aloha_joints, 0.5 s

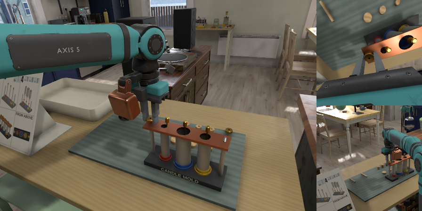R joints 29 0 97 0 83 167, 583 -285 173, 0 0 -100, -27 -96 0, 26. Camera 120 -495 489, 82 32 -48, 34 -94 -5
[0.500, -0.006, 1.689, 0.002, 1.455, 2.911, 0.24]

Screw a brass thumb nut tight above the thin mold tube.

[0.501, -0.006, 1.688, 0.003, 1.459, 2.845, 0.37]
